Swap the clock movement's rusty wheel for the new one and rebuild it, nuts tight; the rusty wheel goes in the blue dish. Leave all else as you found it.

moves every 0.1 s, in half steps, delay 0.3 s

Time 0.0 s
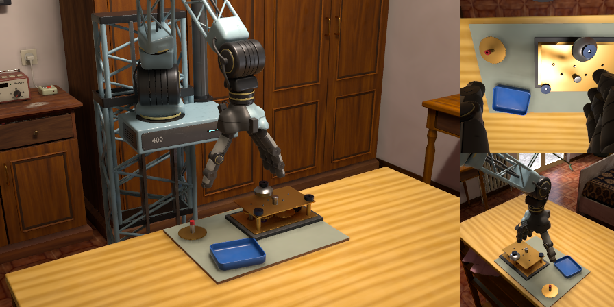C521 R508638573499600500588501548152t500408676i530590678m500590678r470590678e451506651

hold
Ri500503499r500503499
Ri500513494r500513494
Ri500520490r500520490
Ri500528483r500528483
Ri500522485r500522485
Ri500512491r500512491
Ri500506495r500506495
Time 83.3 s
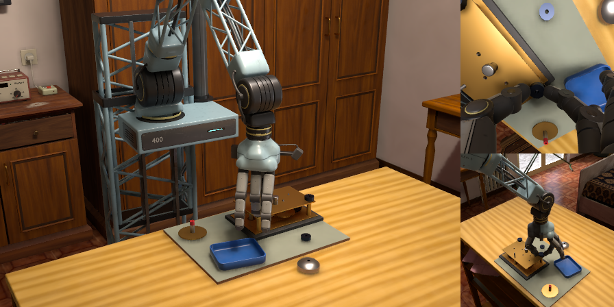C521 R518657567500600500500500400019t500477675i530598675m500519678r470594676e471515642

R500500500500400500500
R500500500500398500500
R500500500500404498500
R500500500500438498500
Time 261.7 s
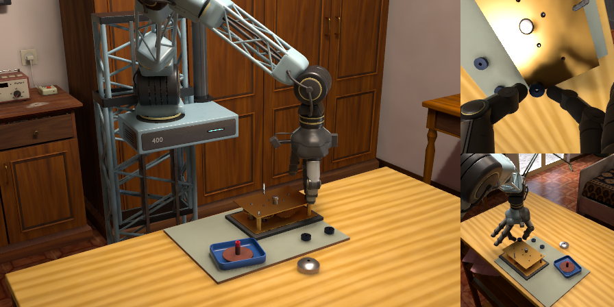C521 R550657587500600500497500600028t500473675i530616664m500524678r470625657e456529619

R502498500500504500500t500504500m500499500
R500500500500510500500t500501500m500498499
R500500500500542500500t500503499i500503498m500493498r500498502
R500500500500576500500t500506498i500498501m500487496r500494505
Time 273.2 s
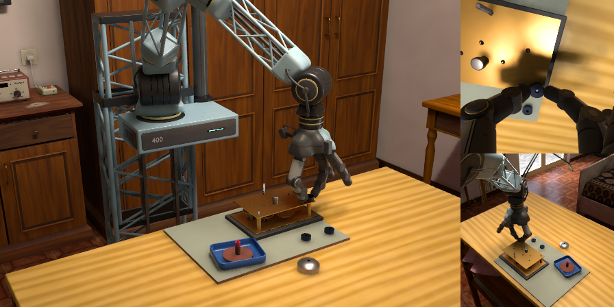C521 R550657587500600500576499565018t500478675i530612667m500519677r470611668e464523628

R500500500500578500500i500493504r500494503
R498500500500558500500
R498500500500524500500r500495502
Ri500498501
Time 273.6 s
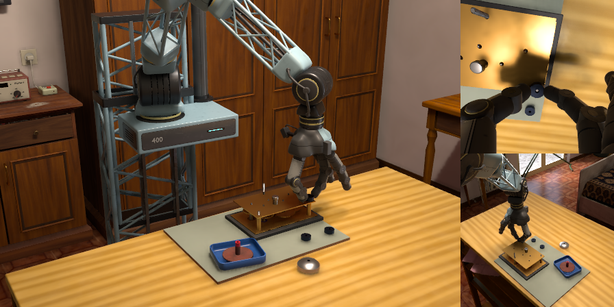C521 R550657587500600500588500547018t500478675i530602673m500519677r470601673e467521631

hold
hold
R500502498502524500500e502500500
R500502498502564500500
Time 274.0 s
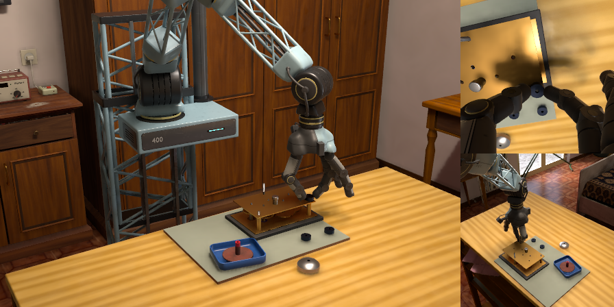C521 R550657587500600500595500530018t500478675i530599675m500520677r470597675e468521633

R500502498502576500500
R498502500500548500500t500506499m500490497
Rt500502500i500502498m500497500r500505498
R498504502i500507496m500498500r500510495
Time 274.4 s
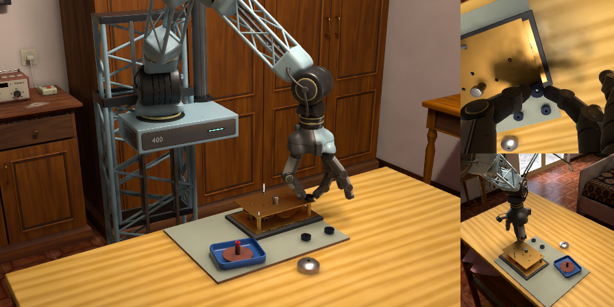C521 R551657587500600500599500512016t500479675i530598675m500519677r470596676e469520633

Ri500510494r500511494
Rt500501500i500507496r500507496
Ri500498501m500499500r500498501
Rt500499500i500493504m500500501r500493504
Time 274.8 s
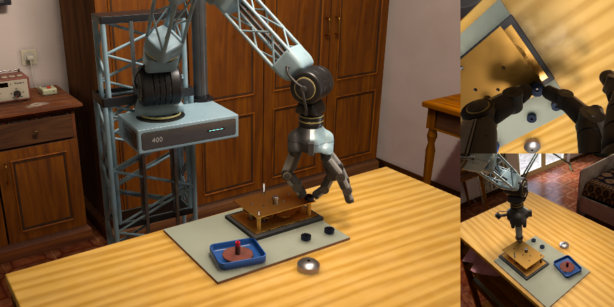C521 R550657587501600500600499490015t500480675i530600674m500518677r470600674e471519636

R500506500500496502500m500501500
R500506500500494502500t500499500
R500504500500494500500t500498500m500501500
Rt500497500m500502500
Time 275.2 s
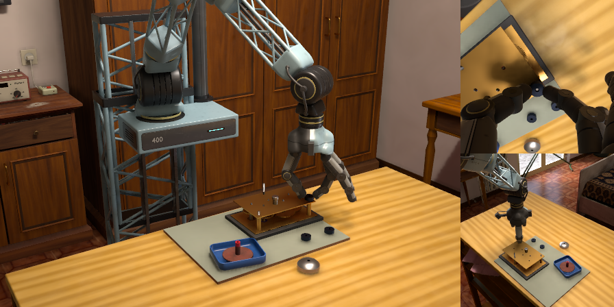C521 R550657587501600500600499490016t500479675i530602673m500519677r470602673e471519636

R498490500t500493500i500507496m500506500r500507496
R500476498500496500500t500493500i500516490m500507500r500516490
R512464480500476500500t500495501i500516490r500516490
R523464459500450500500i500515489m500503501r500515489
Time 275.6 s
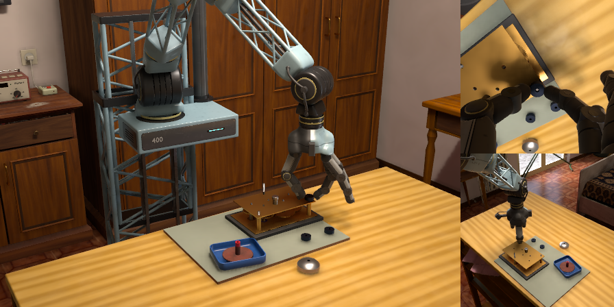C521 R550657587500600500600500493020t500477675i530599674m500521677r470599674e471519635

R533480437500426500500i500511491m500501501r500511491
R537498427500414500500i500508493r500508493
R536528431500420500500i500505496r500505496
R533562441498432500500e511576425
